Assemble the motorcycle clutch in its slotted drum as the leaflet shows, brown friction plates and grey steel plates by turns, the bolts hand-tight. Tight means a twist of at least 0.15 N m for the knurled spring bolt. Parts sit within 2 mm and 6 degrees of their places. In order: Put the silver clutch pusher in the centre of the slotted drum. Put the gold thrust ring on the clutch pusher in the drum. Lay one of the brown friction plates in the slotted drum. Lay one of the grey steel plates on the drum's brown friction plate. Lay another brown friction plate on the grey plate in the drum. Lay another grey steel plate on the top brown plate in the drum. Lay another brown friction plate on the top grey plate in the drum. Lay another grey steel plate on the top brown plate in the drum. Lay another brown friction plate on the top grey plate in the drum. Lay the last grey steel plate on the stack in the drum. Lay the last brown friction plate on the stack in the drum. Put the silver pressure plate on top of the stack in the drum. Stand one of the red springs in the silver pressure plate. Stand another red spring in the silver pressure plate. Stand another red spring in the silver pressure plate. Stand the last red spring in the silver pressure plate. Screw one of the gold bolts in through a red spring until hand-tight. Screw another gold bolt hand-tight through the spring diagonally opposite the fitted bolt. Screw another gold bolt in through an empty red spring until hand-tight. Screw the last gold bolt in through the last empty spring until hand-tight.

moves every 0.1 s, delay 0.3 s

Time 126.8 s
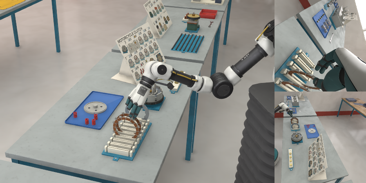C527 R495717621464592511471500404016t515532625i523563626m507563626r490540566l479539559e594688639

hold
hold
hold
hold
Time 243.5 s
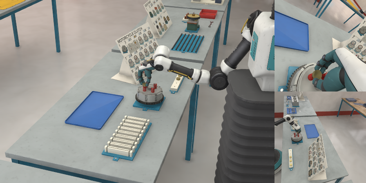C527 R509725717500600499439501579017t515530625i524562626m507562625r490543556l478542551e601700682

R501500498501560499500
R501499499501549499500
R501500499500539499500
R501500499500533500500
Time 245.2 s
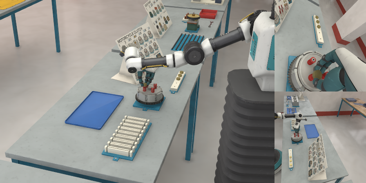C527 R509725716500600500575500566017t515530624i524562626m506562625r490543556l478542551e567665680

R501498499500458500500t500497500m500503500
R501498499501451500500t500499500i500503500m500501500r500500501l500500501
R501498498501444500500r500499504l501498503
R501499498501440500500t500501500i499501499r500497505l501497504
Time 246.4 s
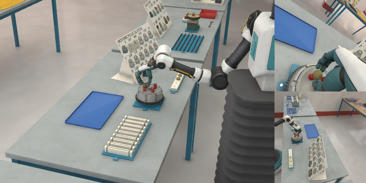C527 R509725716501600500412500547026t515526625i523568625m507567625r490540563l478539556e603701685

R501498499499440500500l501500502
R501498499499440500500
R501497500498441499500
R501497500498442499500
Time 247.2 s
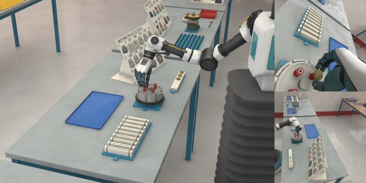C527 R509725716500600501455501411026t515526625i523567625m507567625r490540566l479539559e593687712

R502496498500487500500
R502497499
hold
hold
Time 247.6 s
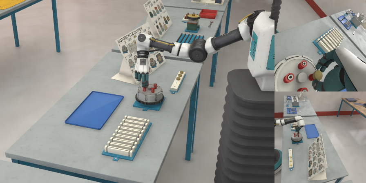C527 R509725716500600500499500400026t515526625i523567625m507567625r490540566l479539559e578673708

R500498499500501500500t500506500i500496500m500496500
R500497498500502500500
R501497498500504500500t500506500m500495500
R501498498500508500500t500500499i500496500m500495500
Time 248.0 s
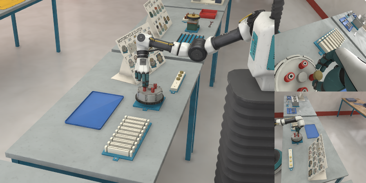C527 R509725716500600500500500400026t515526625i523567625m507567625r490540566l479539559e577672708

R501498499500517500500t500500499i500496500m499500500
R501499499500526500500t500504499i500501500m499499500
R501499499500538500500t501513497i500499499m499497498r500500499l500500499
R501498498500548500500t502521495i499495498m500492497r500500497l500500497
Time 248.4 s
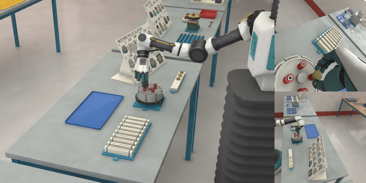C527 R509725716500600500492500400020t515527625i524562625m507562626r490540566l479539559e579674708

R501498498500555500500t504525492i498490496m500490495
R501498497500557501500i498490497m500490496r500500497
R500498496500559501500t505522493m499489496r500500497l501501498
R500498497500560501500t506522493l501501498
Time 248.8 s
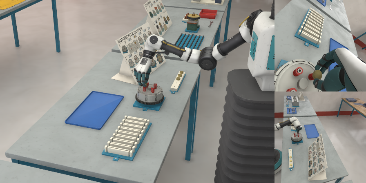C527 R509725717501600501442501419017t513530624i524563625m506562625r490540564l479539558e592686712

R499498497500560501500r500500497l501501498
R499498498501560501500r500500497l500500498
R499498498501560500500
R499499498501560500500r500501497l500500498
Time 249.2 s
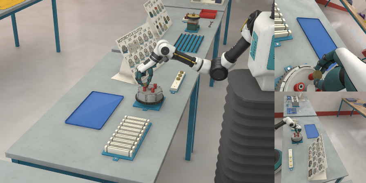C527 R509725716500600500401500485016t513530624i523562625m505561625r490540561l479540555e605697705

R499499498501561500500
R499498498501560499500
R499498498501560499500t506523492i499490496r499501499l500501499
R499498499501560499500
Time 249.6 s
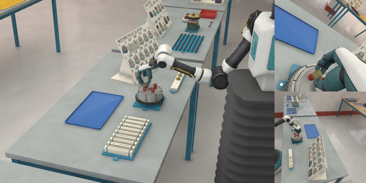C527 R509725716500600499421500561016t513530625i523562625m505561625r490541558l479540553e604701687

R499498499501560499500
R499498499501559499500i498490497r500502499l500501499
R500498499501554499500
R500498499500547500500
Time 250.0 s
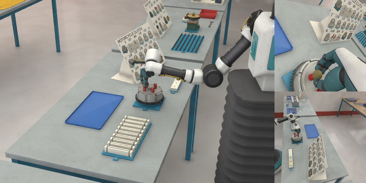C527 R509725716500600499490501599016t513530624i524562625m505561625r490542557l478541552e591694677

R500498500500541500500t507522492
R501498500500528499500
hold
R501498500500504499500
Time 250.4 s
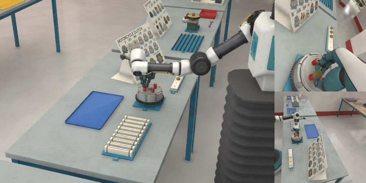C527 R509725716499600500556501583016t513531624i524562625m505562625r490543556l478542551e575678678

hold
hold
hold
R501498500500498500500t504513496i499493498m500494497
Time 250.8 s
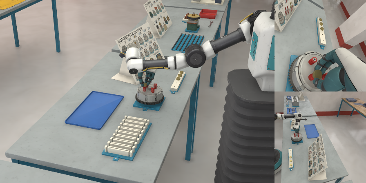C527 R509725716500600500570500571016t514531624i524563625m505561625r490543556l478542551e569668679

R501498500500495500500t501502500i500499500m500499500
R501498500500487500500t500498500i500502500m500502500
R500498499500478499500t500497500i500504500m500504500
R500498499500465499500t500497500i500504500m500504500
R501498498500454500500i500502500
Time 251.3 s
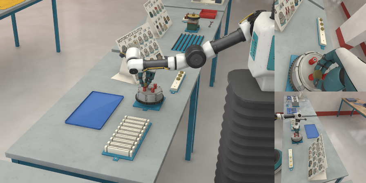C527 R509725716499600500569500573017t514530624i524563625m505562625r490543556l478542551e569670679

R502498498500446500500t500499500
R502498498501442500500t501500500m500501500r500499502l500500502
R501498498501440500500m501501500r500498506l501498505
R501498499501439500500r500498504l501496505
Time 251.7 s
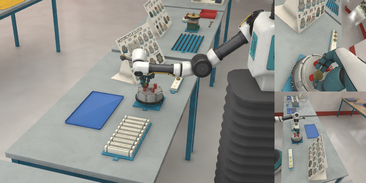C527 R508725717500600499532501595025t514527625i524567625m505566626r490543556l478542551e579683677

R500498499500439501500t501500500r500498507l500498504
R500498499500440501500
R500498499500439501500r500500505l500500502
R501498499500439500500r500500502l501499502
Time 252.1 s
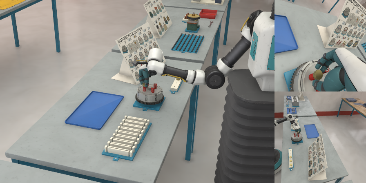C527 R509725716501600500454501589025t514526625i524567625m506567626r490541560l479540555e596697678

R501498498499439500500l501499502
R501498498499438500500l501500502
R501498498499438500500
R501497499499438500500
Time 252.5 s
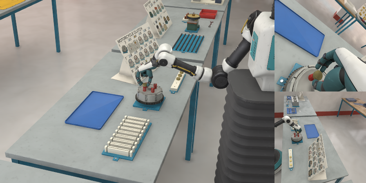C527 R509725716500600501404500528025t515526625i524567625m506567626r490540566l478539558e606701692

R501497499498440499500
R501497500498441499500
R501497500498446500500
R501496499499454500500
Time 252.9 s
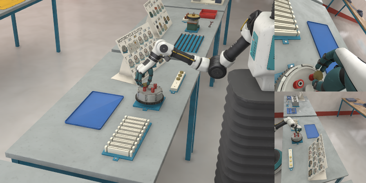C527 R509725716500600502415501448025t515526625i524567625m506567626r490540566l479539559e602694709

R501497499499459500500
R502496499500468500500
R502496498500482500500
hold
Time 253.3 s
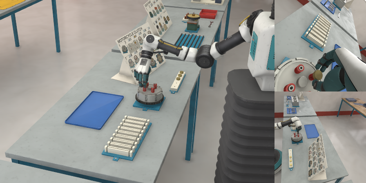C527 R509725716500600500471500404025t515526625i524567625m506567626r490540566l479539560e586681711

hold
R502498499500500500500
hold
Rt500506500i500496500m500495500
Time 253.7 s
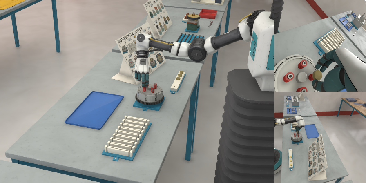C527 R509725716500600500500500400026t515526625i524567625m506567626r490540566l479539560e577672708

R501498498500501500500
R501498498500502500500t500503500i500496500m500494500
R501498497500504500500t500500499i500495500m500494499
R501498498500507500500m500499499
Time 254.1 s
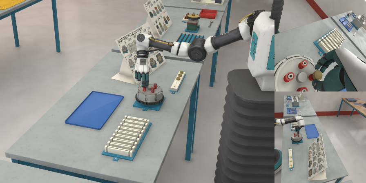C527 R509725716500600500500500400022t515528625i524565625m506565626r490540566l479539560e577672708

R501499499500515500500i500495500
R501499499500525500500t500507499i499499500m500498499
R501499499500537500500t501515497i499496498m500493498r500500498l500500498
R501498499500545500500t503522494i498492497m500490497r500500497
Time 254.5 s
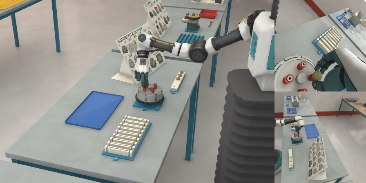C527 R509725716500600500493500400020t515526625i524560626m506561625r490540566l479539560e578673708

R501498498500552500500t504524493i498490496m499489496l501500497
R501499498500557500500i498489496m499488495r500500497l501500497
R501499497500559501500r500500497
R500499497500560501500l500500498
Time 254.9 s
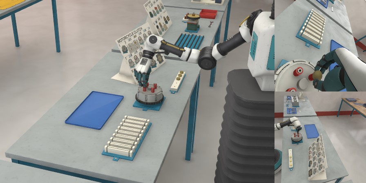C527 R509725716501600500445501417017t514529624i524560625m506561625r490540564l479539558e591685712

R500499498501560501500r500500497l500500498
R500498498501560500500
R500499498501560500500r500501497l500501498
R500499498500560500500
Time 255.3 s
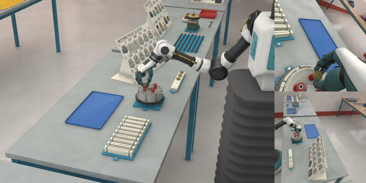C527 R509725716500600500402500481016t513529625i524560625m506561625r490540561l479539555e605697706

R501499498501560500500
R501499498501560499500t505522493r499501498l500501499
R501499498501560499500
R500499497501560499500
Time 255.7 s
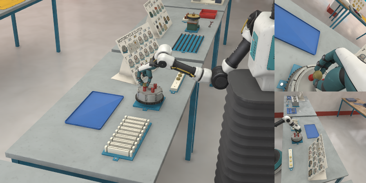C527 R509725716499600499418500558016t513529625i524560625m506561625r490541558l479540553e604701687

R500498497501560499500r500502499l500501499
R501498498500560499500
R501498498500555500500
R501498497500548499500
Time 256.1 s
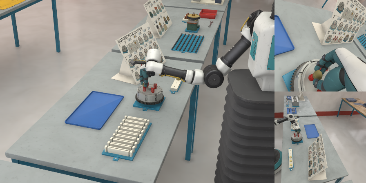C527 R509725717499600500485500599016t514529625i524560625m506561625r490541556l478541552e592694677

R500498497500543499500
R501498498500531499500
R501498498500516500500
hold
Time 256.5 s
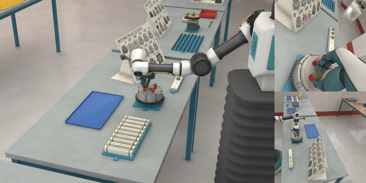C527 R509725717499600500553500585016t514529624i524560625m506561625r490543556l478542551e576679678

hold
Rt505520493
R501498498500498499500t502510498i499495499m500494498
R500498498500495499500t499500500i500501500m500501500
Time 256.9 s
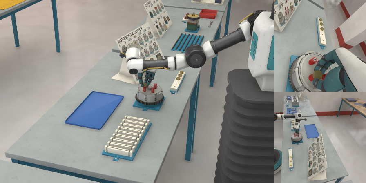C527 R509725717499600501570500571016t514529624i525560625m506561625r490543556l478542551e569669679

R500498498500488500500t499498500i500502500m500503500
R500498498500478500500t500496500i500504500m500504500
R501498498500465500500t500496500m500503500
R501498499500454500500t500498500
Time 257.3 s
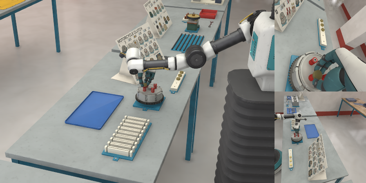C527 R509725716500600501567500574019t515528625i525562626m506562626r490543556l478542551e569669679

R501499499500446500500
R501498499500442500500
R501498498501440500500i500502500m500501500r500499502l500499501
R501498499501439500500
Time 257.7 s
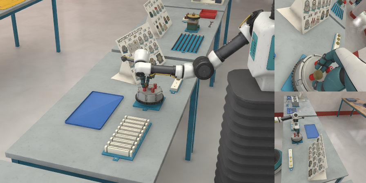C527 R508725716500600500523501597025t514525625i525565626m506566626r490543556l478542551e580683677

R501498499501439500500t500501500i499501500r500498506l501498505
R501498499500439501500t501501500r500499504l501499504
R500498498500439501500
R501498498500439500500r500500502l500500502
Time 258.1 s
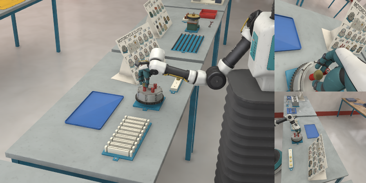C527 R509725716501600500445500584027t514525625i525567626m506567626r490542558l478541552e596697678

R501498498499439500500r500500502
R501498499499439500500l500500502
R501498499499438500500r500500502
R501498499499439500500r500500502l500500502
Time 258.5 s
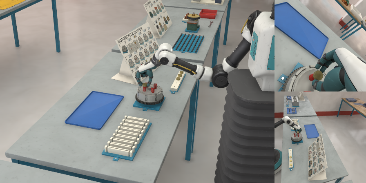C527 R509725716500600501401500517026t515526625i524567626m506567626r490541562l478540556e606701692

R501498499498439499500r500500502
R501497500498441499500
R501496500499446499500r500499501
R501496499499454500500r500499501
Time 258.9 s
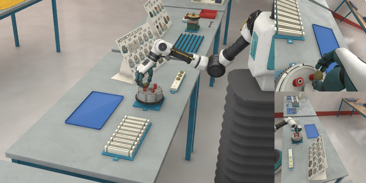C527 R509726716500600502421501439026t515526625i524567626m506567626r490541564l478540558e602694709

R501497498499459500500l501499501
R502497499499468500500
R502496498500481499500
hold
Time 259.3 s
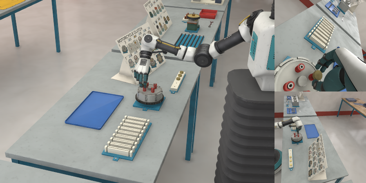C527 R509726716499600501478500403026t515526625i524567626m506567626r490540566l478540559e586681710

hold
R502498499
hold
hold
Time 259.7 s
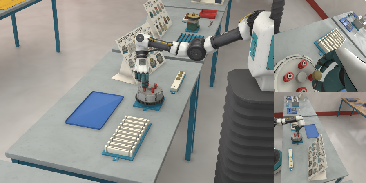C527 R509725716500600500501500400026t515526625i524567626m506567626r490540566l479539560e576671708

R501498498500501500500t500506500i500494500m501494500
R502498499500502500500
R502498499500505501500t500501499i500493499m500494499
R502498498500508501500t500500499i500493499m500496499
R501499498500516500500t501511498i499495499m500495498r500500499l500500499
R501498499500526500500t502520495i499494498m500493497r500500497l500500497
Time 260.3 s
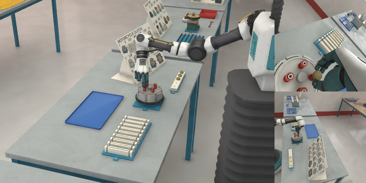C527 R509725716500600500499500400020t515528625i524562626m507563626r490540566l479539560e577671708

R501498500500539500500t502521495l501500497
R501498499500548500500t502522493i498492497m499492496r500500497
R501498498500554500500t503523492i498490496m499490495r500500497l501501497
R500498497500557501500t503523492i498489496m499488495
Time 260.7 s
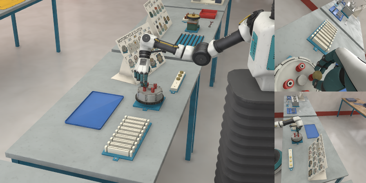C527 R509725716500600501473501404017t515528625i524560626m507561626r490540564l479539558e583678710

R500498497500560501500i498489496r500500497
R500498498500560501500r500500497l500500498
R500498498500560501500
R500498498500560500500t504522492r500501497l500500498
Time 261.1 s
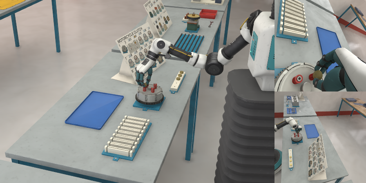C527 R509725716500600500415501447016t514530624i524560625m506561625r490540561l479540555e600692711

R500498498501560500500
R500498499501560499500
R500498499501560499500r499501499l500501499
R500498499501560499500
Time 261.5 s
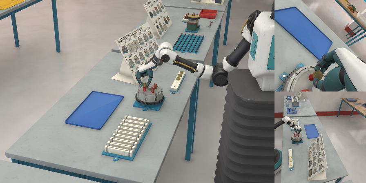C527 R509725716500600499403500525016t514530624i524560625m506562626r490540558l479540553e607701696

R500498498501561499500
R501498498501561499500t504522493r500502499l500501499
R501498498500560499500
R501498498500560499500
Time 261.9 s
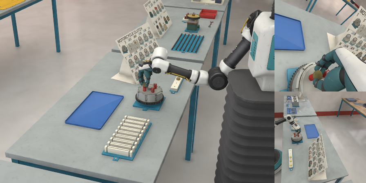C527 R509725716499600499451500587016t515530624i524560625m506562626r490541557l478541552e599699680

R501497498500554499500
R501497498500546499500
R501497498500540499500
R501497498500529499500
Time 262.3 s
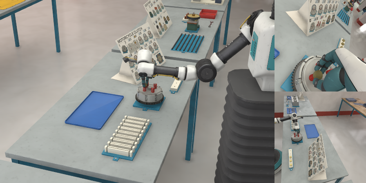C527 R509725717499600500529501596016t515530624i524560625m506562626r490543556l478542551e583686677

hold
R502497498499504499500
hold
hold
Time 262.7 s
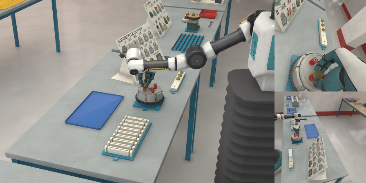C527 R509725717499600501570500572016t515530624i524560625m506562626r490543556l478542551e570670679

hold
hold
hold
R502497498
hold
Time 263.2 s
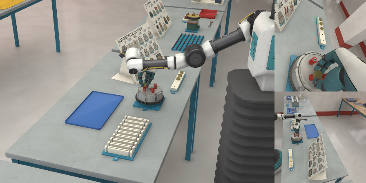C527 R509725717500600500570500571016t516530624i524561625m506561626r490543556l478542551e569668680

hold
R502497498500499500500t502520493m500490495
R502497498500496500500t501509498i499495499m500495498
R501497498500488500500t500499500i500501500m500501500
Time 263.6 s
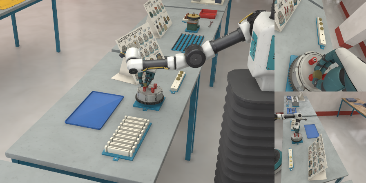C527 R509725716500600500570500571016t516530624i524561625m506561626r490543556l478542551e569669680

R501497498500478500500t500497500i500502500m500503500
R501497498500465501500t499496500i500504500m500504500
R501498499500454501500t499496500m500503500
R501499499501447500500t499498500m500502500
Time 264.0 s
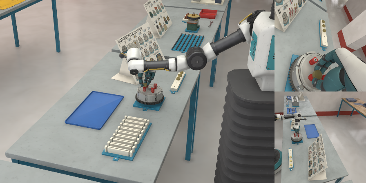C527 R509725716500600500563500578019t517529625i525563626m506563626r490543556l478542551e571671679

R501499499501442500500
R501499499501440500500
R501498499501439500500i500501500m500501500
R501498499500439500500r500500501l500500501
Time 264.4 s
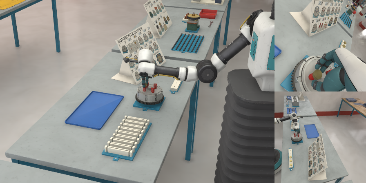C527 R509725716500600499505501600026t516525625i525566626m506566626r490543556l478542551e584687676

R501498499500439500500t500501500r500498504l500499504
R500498499500439501500i499501500r500499504l500499503
R500498498500439501500t499501500r500497504l501498505
R501498498499439500500r500499505l500500503
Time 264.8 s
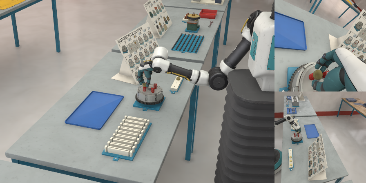C527 R509725716501600500430501572027t516525625i525567626m506567626r490543556l478542551e599699680

R501498498499439500500r500499505l500500503
R501498499499439500500l500500502
R501498499499438500500r500500502
R502498500499439499500r500500502l501500501
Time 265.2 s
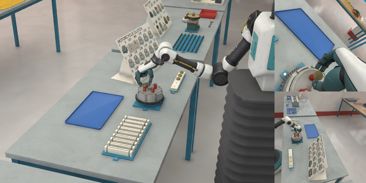C527 R509725716500600501400500497026t515526625i524567626m506567626r490540562l478540556e606700696

R502497500499441499500r500500501l501500501
R501497500498446499500
R501497499498453499500
R501497499499458500500l500499501
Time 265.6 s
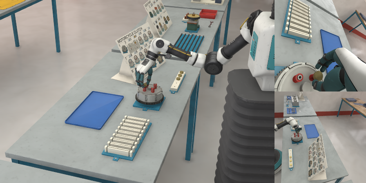C527 R509725716500600502434501425026t515526625i524567626m506567626r490540566l478540558e599691711

R502497499500468500500
R502496498500482500500
Rm500500499
hold
